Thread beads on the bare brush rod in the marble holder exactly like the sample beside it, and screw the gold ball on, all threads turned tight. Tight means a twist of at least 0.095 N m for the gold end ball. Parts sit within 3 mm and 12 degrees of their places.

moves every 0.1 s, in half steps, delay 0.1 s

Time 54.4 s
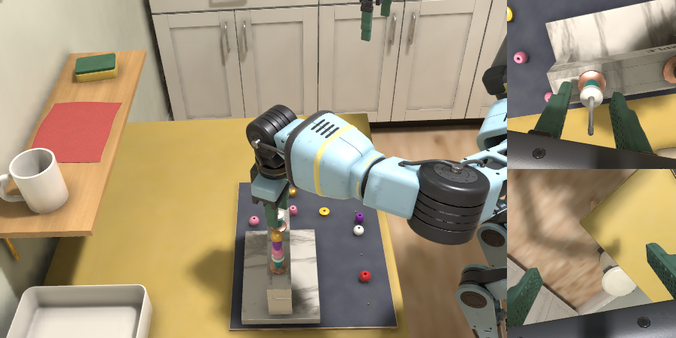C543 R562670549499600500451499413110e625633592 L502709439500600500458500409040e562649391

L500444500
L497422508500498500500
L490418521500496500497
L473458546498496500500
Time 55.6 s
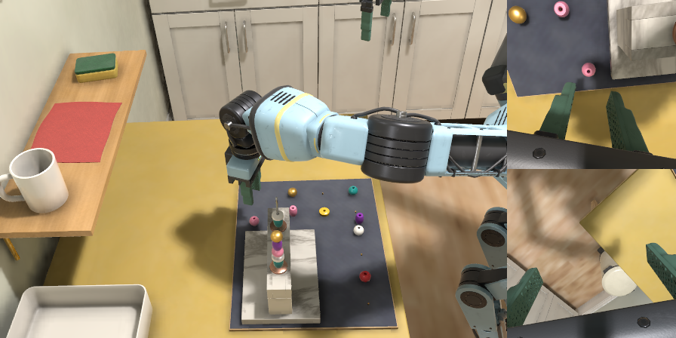C543 R562670549499600500451499413110e625633592 L488723462500600500466500406034e547647417

L498562502
L500534500
hold
L500500500500498500500
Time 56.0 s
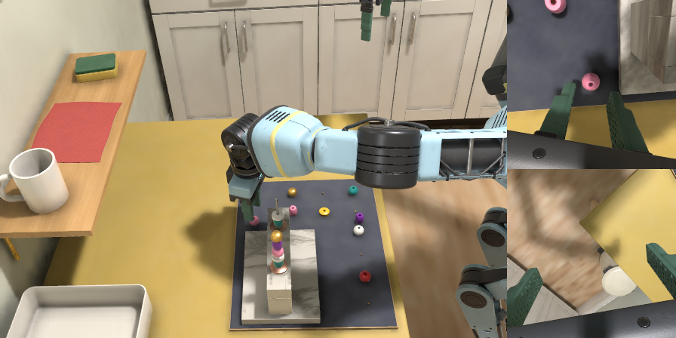C543 R562670549499600500451499413110e625633592 L487731462500600500466500406034e545651418

hold
L500500500500500500500
L500502500
L502514500
L502528500
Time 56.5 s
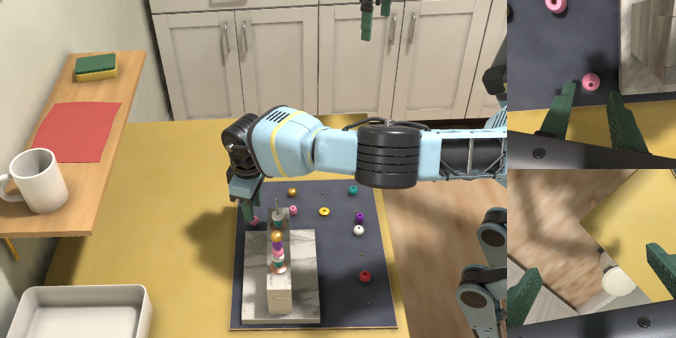C543 R562670549499600500451499413110e625633592 L487732462500600500466500406034e545651418

L500534500
L500534500
L500528500
L500520500
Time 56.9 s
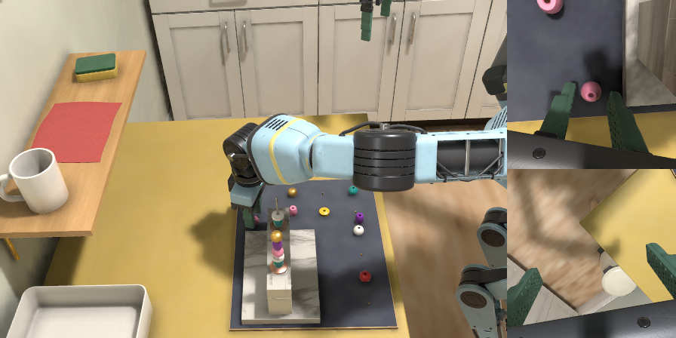C543 R562670549499600500451499413110e625633592 L488739462500600500466500406034e544654419

L500510500
hold
hold
L500500500500500500466
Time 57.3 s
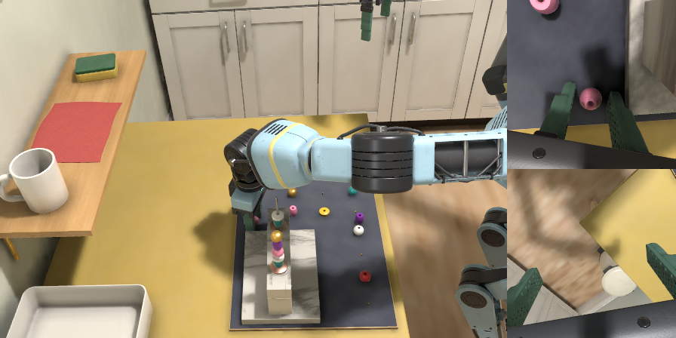C543 R562670549499600500451499413110e625633592 L488741462500600500466500406034e544655419

hold
hold
hold
L500496500
